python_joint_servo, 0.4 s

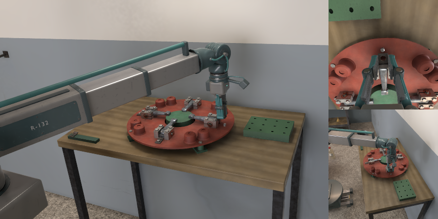R joints 30 93 179 178 -2 -92 -119, 755 -420 906, 0 -5 -100, -100 1 0, 20. Torso joints 597. Camera -374 -805 1468, 80 44 -41, 44 -89 -9
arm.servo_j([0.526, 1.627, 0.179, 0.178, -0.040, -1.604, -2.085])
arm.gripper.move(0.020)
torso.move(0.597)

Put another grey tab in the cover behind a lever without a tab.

arm.servo_j([0.529, 1.617, 0.180, 0.179, -0.041, -1.590, -2.094])
arm.gripper.move(0.010)
